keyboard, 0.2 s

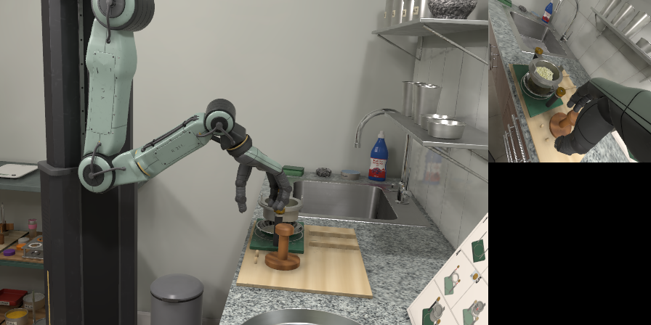R 56 390 1266, 2 100 -1, 88 -1 47, 69, tips 19 12 149, 27 100 150, 5 100 150, -16 100 145. Base. Camera 1466, 1 22 98, 100 -5 0

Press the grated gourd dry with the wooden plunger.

esc
